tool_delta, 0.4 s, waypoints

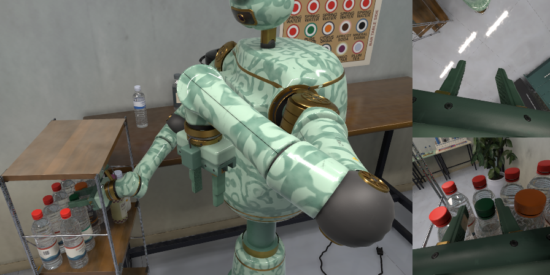R -452 704 907, -97 25 1, 1 -1 100, 44. L -10 410 541, 1 100 0, 68 -1 -73, 50. Base. Camera 1839, -1 47 88, 100 3 0

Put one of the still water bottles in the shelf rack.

R495594389505505499501 L501500500 B500500500
